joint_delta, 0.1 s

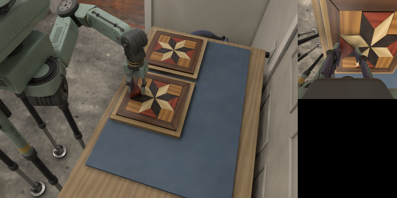R joints -108 100 71 134 -110 -96 -119, 479 202 76, 0 0 -100, 100 0 0, 38. Torso joints 610. Base. Camera 735 -426 878, -19 58 -79, 95 31 0

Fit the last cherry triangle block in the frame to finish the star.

R509505507493498495498497 B500500500
